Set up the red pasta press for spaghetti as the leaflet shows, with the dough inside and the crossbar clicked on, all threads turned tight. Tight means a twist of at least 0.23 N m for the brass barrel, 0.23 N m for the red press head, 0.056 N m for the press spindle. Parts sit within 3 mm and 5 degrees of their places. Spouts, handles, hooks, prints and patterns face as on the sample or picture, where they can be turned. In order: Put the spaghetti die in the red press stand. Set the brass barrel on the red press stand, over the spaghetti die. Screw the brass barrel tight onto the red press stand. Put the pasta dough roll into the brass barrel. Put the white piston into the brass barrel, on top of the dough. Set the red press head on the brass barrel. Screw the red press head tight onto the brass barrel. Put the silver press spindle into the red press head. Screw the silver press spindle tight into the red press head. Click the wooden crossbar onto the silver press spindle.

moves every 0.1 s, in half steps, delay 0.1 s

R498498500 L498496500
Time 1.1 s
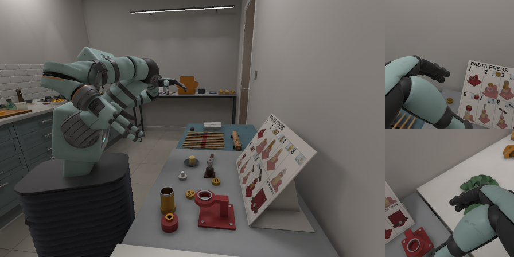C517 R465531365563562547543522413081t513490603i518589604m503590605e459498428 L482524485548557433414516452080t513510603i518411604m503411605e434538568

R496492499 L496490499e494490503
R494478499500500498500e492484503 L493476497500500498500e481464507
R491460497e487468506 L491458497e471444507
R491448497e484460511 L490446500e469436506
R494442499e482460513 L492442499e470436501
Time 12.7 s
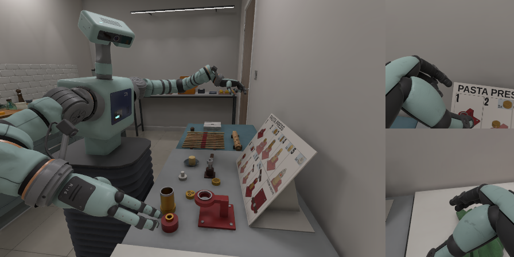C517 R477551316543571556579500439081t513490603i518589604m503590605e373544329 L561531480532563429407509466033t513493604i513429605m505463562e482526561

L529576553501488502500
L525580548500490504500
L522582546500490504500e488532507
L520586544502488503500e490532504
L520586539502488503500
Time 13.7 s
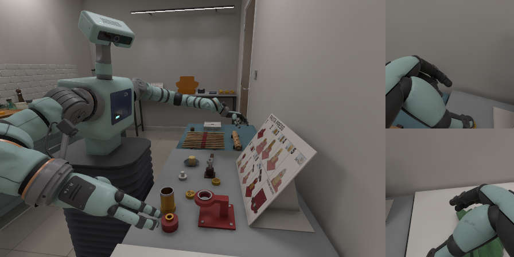C517 R477551316543571556579500439081t513490603i518589604m503590605e373544329 L574581501541567438415503448034t513493604i512429605m505463562e477549560

L523594507499490503500e509546459
L526588500500488504500e513540449
L528580492500490504500e517538440
L528568487501492502500e518532439
L522548486501492502500
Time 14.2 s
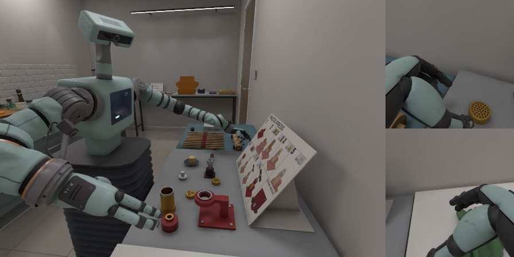C517 R477551316543571556579500439081t513490603i518589604m503590605e373544329 L581605500543568441419500441034t513493604i512429605m505463562e480560547

L514526489
L505508497
R498496504
hold
hold
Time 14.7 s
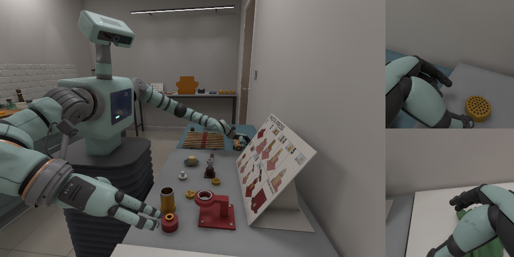C517 R477551316543571556579500439081t513490603i518589604m503590605e373544329 L583609498544569443421500439034t513493604i512429605m505463562e481562542

hold
hold
L499494503
hold
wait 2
L505508490
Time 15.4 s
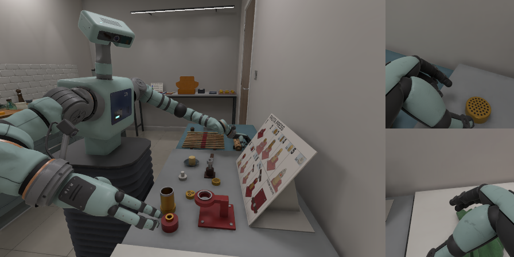C517 R477551316543571556579500439081t513490603i518589604m503590605e373544329 L584608499544569443421500439034t513493604i512429605m505463562e481561542

L512520478
L515524474
L514524477
L513520480
L511518484
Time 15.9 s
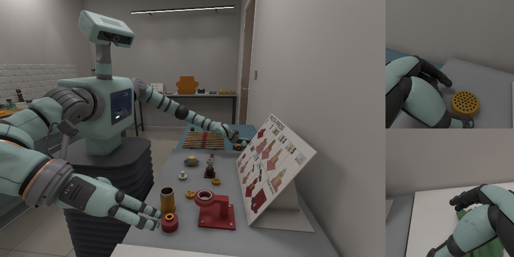C517 R477551316543571556579500439081t513490603i518589604m503590605e373544329 L588615492544569442421500439034t513493604i512429605m505463562e485563531

L506510491
L501502497
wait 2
Lt500496500i500503500
Lt500494500i500506500
Lt500494500
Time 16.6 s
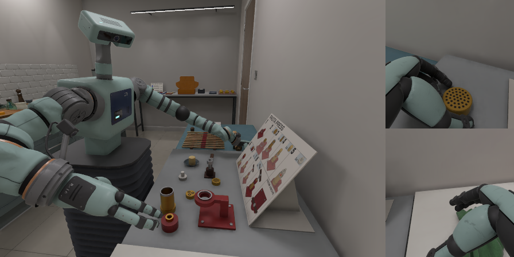C517 R477551316543571556579500439081t513490603i518589604m503590605e373544329 L589617491544569443421500439032t513491604i512430605m505463562e486563527

Lt500495500i500505500
Lt500496500i500505500
Lt500496500i500505500
Lt500496500i500505500
Lt500499500i500502500
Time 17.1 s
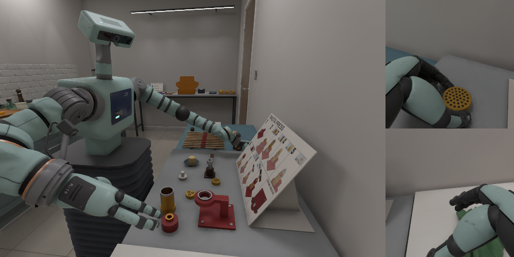C517 R477551316543571556579500439081t513490603i518589604m503590605e373544329 L589617491544569443421500439022t513485604i512437605m505463562e486563527

Lt500494499i501507499m500500499
Lt501488498i502512498m500500497
L497494502t501487497i502513497
L494486506t501486497i502514497m500500497
L490476514500502500500i501514497m500500497
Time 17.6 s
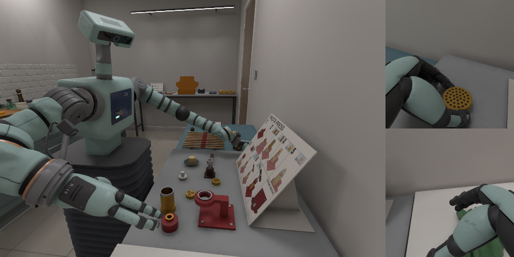C517 R477551316543571556579500439081t513490603i518589604m503590605e373544329 L589616491544569443421500439020t513484604i513439605m505463559e485563528

L473468531500506500500
L453462549499510498500m500500497e471490596
L434454553499514498500e460480613
L423446546500516500500e455470609
L416442520498516501500m500500498e456466592
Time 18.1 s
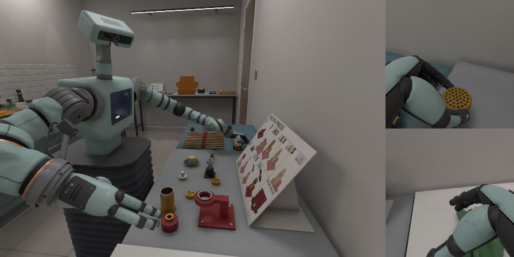C517 R477551316543571556579500439081t513490603i518589604m503590605e373544329 L575605502539569439415501447020t513484604i513439605m505463556e476559553

L416440491498516501500
L423446461498518501500
L430452438500518500500m500499498
L439462425500516500500
L445468416498516501500e511502488
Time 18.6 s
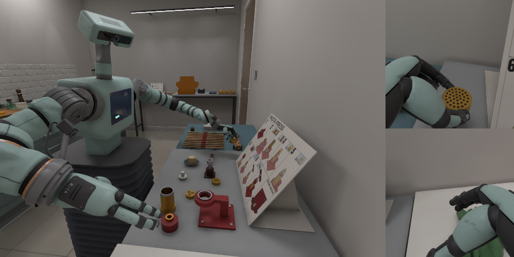C517 R477551316543571556579500439081t513490603i518589604m503590605e373544329 L555592490530569434409501459020t513484604i513439605m505463553e470555563

L448472410498518501500e519506478
L450476409500518500500e521512470
L453482407500516500500e523516462
L458484406498516501500e525516454
L459488405498516501500e526518448
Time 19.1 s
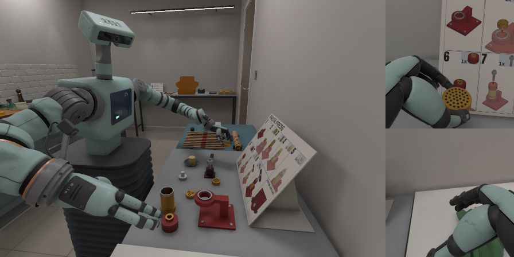C517 R477551316543571556579500439081t513490603i518589604m503590605e373544329 L542587464519569430404500474020t513484604i513439605m505462553e476559554

L459490405500516500500e526518444
L459492405499516498500e525518439
L461492404499516498500e522516434
L462494406500516500500e520514431
L462496406498516501500e518510427
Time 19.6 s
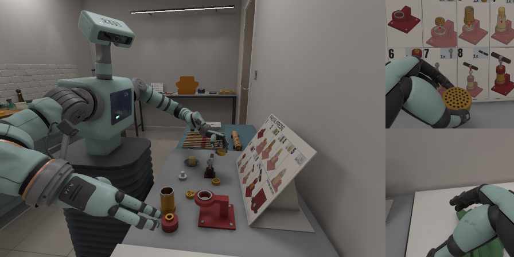C517 R477551316543571556579500439081t513490603i518589604m503590605e373544329 L532586437509569428401500488020t513484604i513439605m505462553e482563537

L461500404498516501500e517510426
L463498403500516500500e515506422
L464500405500516500500e511504420
L464502405500514500500e507500420
L462504406500514500500e503498418
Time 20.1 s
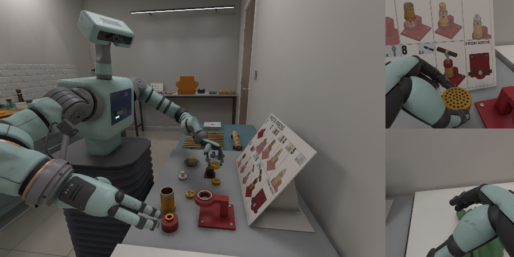C517 R477551316543571556579500439081t513490603i518589604m503590605e373544329 L521588410498569428400500503020t513484604i513439605m505462553e486565515

L462504406497516499500e498494418
L465508411497516499500e494492423
L467510421500514500500e492492427
L473510439500510500500e492494442
L480508461500506500500e492496460
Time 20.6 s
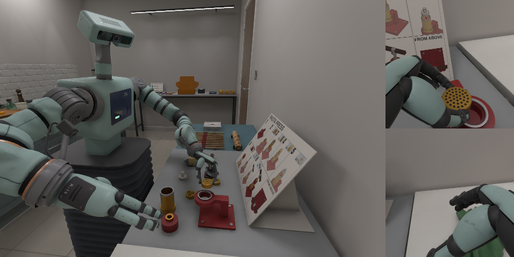C517 R477551316543571556579500439081t513490603i518589604m503590605e373544329 L512591386488569429401500516020t513484604i513439605m505462553e484563496

L489502483e494496480
L496498498t502486498
L498496504497500499500
hold
L499496503
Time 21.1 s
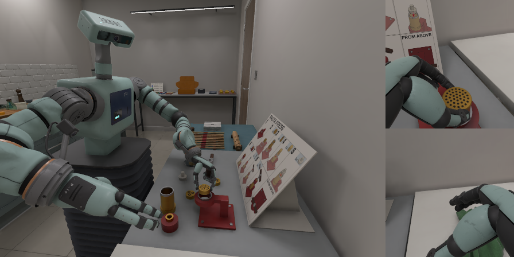C517 R477551316543571556579500439081t513490603i518589604m503590605e373544329 L511592384487569428402500517020t513484604i513439605m505462553e483563493

hold
L498502501
L500508500
L500512500
L499514503
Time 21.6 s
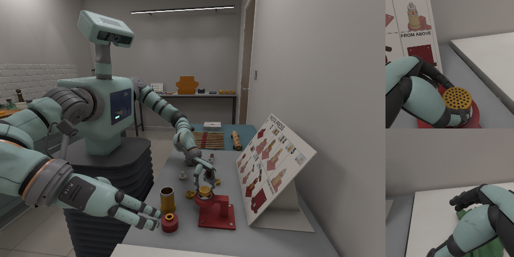C517 R477551316543571556579500439081t513490603i518589604m503590605e373544329 L511594383487569428402500517020t513484604i513439605m505462553e483564493

L498510504
L498506504
L499502503
hold
hold
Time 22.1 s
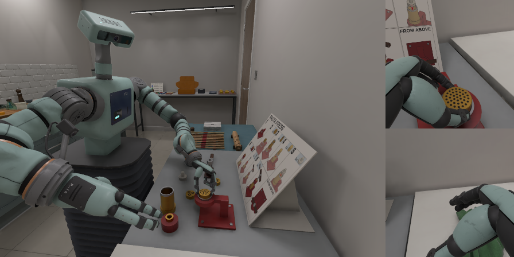C517 R477551316543571556579500439081t513490603i518589604m503590605e373544329 L511596383488568428402500517020t513484605i513439605m505462553e482565493

hold
Lt501493499i500507499
Lt500499500i500499500
L498496501t500501500
L498490501t500501500i500498500
L498478504t500502500i500498500
L497466511503498501500t500503500i500497500
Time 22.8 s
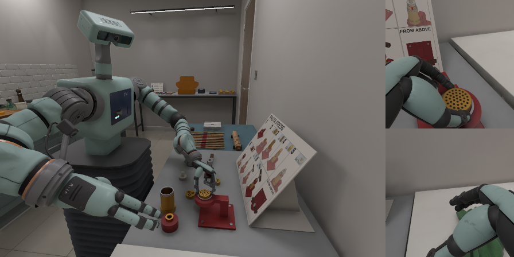C517 R477551316543571556579500439081t513490603i518589604m503590605e373544329 L511595383487569428402500517023t513486605i513437605m505462553e482565493

L498452530503494501500t500507500i500492500m500501504e517486520
L499442550504492500500m500500505
L500438568506490498500m500500506
L501438577506488498500m500500505
L500440583507486500500m500500504e514490553
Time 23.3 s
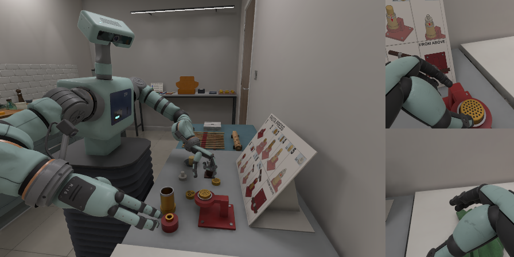C517 R477551316543571556579500439081t513490603i518589604m503590605e373544329 L511582395493572431401500510033t513492605i513429605m505463558e487562504

L498442584507486500500m500501503e514486553
L499444585507486500500e510486553
L500448587507486500500e508484554
L500450590507488500500m500500501e508482554
L500450590507488500500e508480554
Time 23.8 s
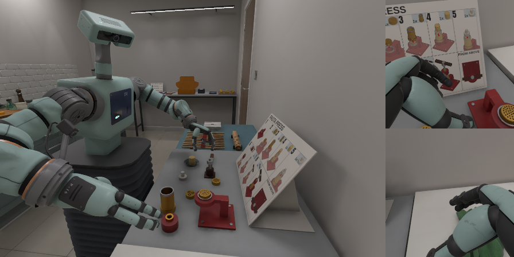C517 R477551316543571556579500439081t513490603i518589604m503590605e373544329 L512567418502576435400500497034t513493605i513429605m505464562e489558519

L501452592507486500500e506476555
L501454592508486502500e505470556
L501456592508486502500e502466560
L499456593507486500500
L500458594508486502500
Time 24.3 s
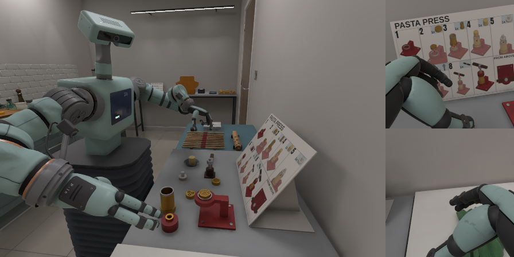C517 R477551316543571556579500439081t513490603i518589604m503590605e373544329 L513555443509580440401500485034t513493605i513429605m505464562e490550536

L500460594507488503500
L501462596507488503500
L502466598508486502500
L501466596508486502500
L501468596507486503500e459458573
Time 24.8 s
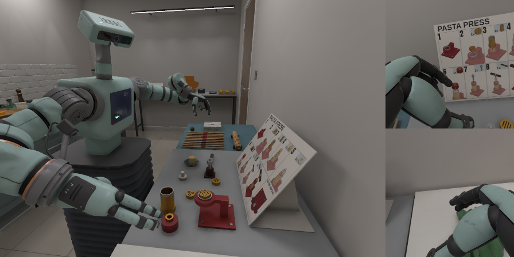C517 R477551316543571556579500439081t513490603i518589604m503590605e373544329 L514546469515584447404500473034t513493605i513429605m505464562e484537557

L501472592507486503500e453466568
L500476583507488503500e451466561
L499482567504492502500e456476547
L499488548504494502500
L500492526503496501500
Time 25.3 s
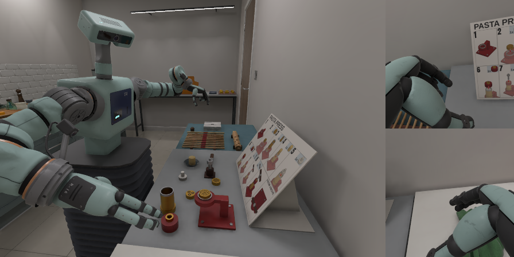C517 R477551316543571556579500439081t513490603i518589604m503590605e373544329 L514540490518586453407500463034t513493605i513429605m505464562e472530571

hold
hold
hold
hold
hold
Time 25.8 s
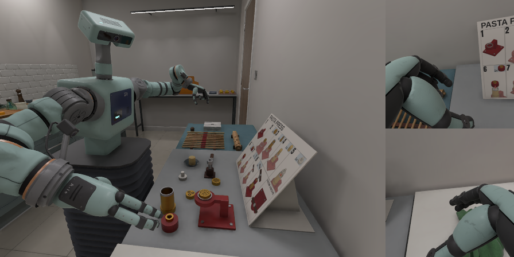C517 R477551316543571556579500439081t513490603i518589604m503590605e373544329 L514540492519587454407500462034t513493605i513429605m505464562e471529572

hold
L498498504
hold
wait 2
R497492502 L498494501e498488501
R497480502e496476498 L497482502e488452510
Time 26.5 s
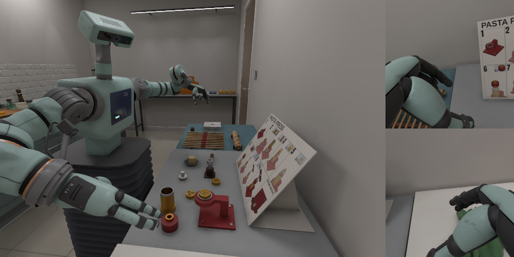C517 R477550316543571556579500439081t513490603i518589604m503590605e373543329 L514540492518587454407500462034t513493605i513429605m505464562e471528572

R497466502e493456497 L495466503e480422513
R497452502e493446497 L494452502499500498500e478414509
R497444502e495440496 L495444503e482418505
R497442502e497438495 L498442504e485424502
R499450503500500500500e495446496 L501452502e488438500
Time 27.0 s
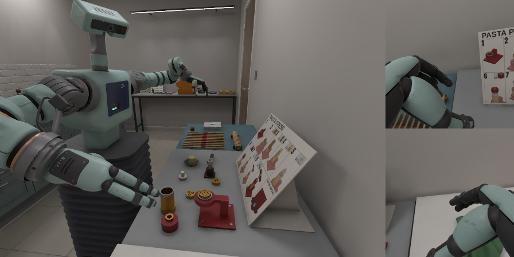C517 R476538316543571556579500439081t513490603i518589604m503590605e371529328 L514527492519586454408500462034t513493605i513429605m505464562e465506574

R501458502e496454498 L501460502e493450500
R501464502e497460499 L499464503e493458500
R498462501e497458499 L498462501e493454500
R497454502e496452498 L498458501e492450498
R497460502e499458498 L497462502e494454499
